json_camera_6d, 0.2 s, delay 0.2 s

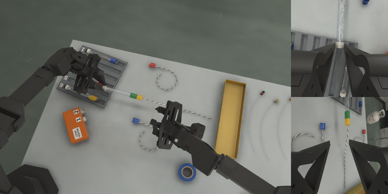R 39 65 890, -34 -25 91, 23 -96 -18, 40. L -163 -39 980, 40 47 79, -28 88 -38, 17. Camera 1785, 0 -36 -93
{"right": {"position": [0.039, 0.065, 0.890], "rotation": [-0.912, -0.147, -0.383, 0.229, -0.957, -0.180], "gripper": 0.040}, "left": {"position": [-0.163, -0.039, 0.980], "rotation": [0.871, 0.070, -0.487, -0.282, 0.882, -0.378], "gripper": 0.017}}

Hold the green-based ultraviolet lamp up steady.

{"right": {"position": [0.029, 0.058, 0.909], "rotation": [-0.916, -0.138, -0.376, 0.226, -0.953, -0.200], "gripper": 0.040}, "left": {"position": [-0.124, -0.002, 0.965], "rotation": [0.877, 0.048, -0.478, -0.256, 0.889, -0.381], "gripper": 0.007}}
